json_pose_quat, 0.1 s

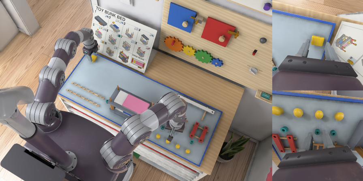R 372 -343 748, 0 0 -100, -26 96 0, 34. L 581 316 749, -1 0 -100, 100 1 -1, 53. Base. Camera -105 -379 2188, 38 21 -90, 47 -88 -1
{"right": {"position": [0.372, -0.343, 0.748], "rotation": [0.000, 0.134, -0.991, -0.001], "gripper": 0.034}, "left": {"position": [0.581, 0.316, 0.749], "rotation": [0.002, -0.703, -0.711, 0.005], "gripper": 0.053}, "base": [0.000, 0.000, 0.000]}

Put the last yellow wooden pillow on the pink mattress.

{"left": {"position": [0.582, 0.317, 0.749], "rotation": [0.001, -0.703, -0.711, 0.002]}}
